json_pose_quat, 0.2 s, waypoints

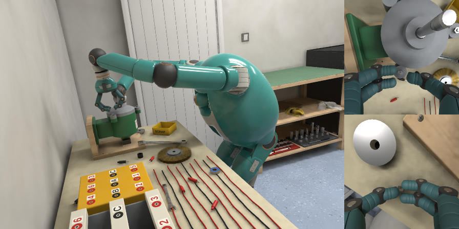R 549 -158 807, -1 -1 -100, 72 70 -1, 1, tips 0 -13 129, 12 8 130, -12 4 129. L 603 67 1007, -7 -11 -99, -98 19 5, 15, tips 0 17 130, 12 -15 131, -12 -15 131. Base. Camera 631 1170 1282, -25 -92 -29, -95 29 -12
{"right": {"position": [0.549, -0.158, 0.807], "rotation": [0.002, -0.388, -0.922, 0.004], "gripper": 0.001, "thumb": [0.000, -0.013, 0.129], "index": [0.012, 0.008, 0.130], "middle": [-0.012, 0.004, 0.129]}, "left": {"position": [0.603, 0.067, 1.007], "rotation": [0.065, 0.638, -0.767, 0.020], "gripper": 0.015, "thumb": [0.000, 0.017, 0.130], "index": [0.012, -0.015, 0.131], "middle": [-0.012, -0.015, 0.131]}, "base": [0.000, 0.000, 0.000]}

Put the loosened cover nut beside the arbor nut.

{"right": {"position": [0.549, -0.158, 0.808], "gripper": 0.000, "thumb": [0.000, -0.010, 0.128], "index": [0.012, 0.004, 0.129], "middle": [-0.012, 0.004, 0.128]}, "left": {"position": [0.604, 0.068, 1.008], "rotation": [0.064, 0.637, -0.768, 0.022], "thumb": [0.000, 0.016, 0.130]}}
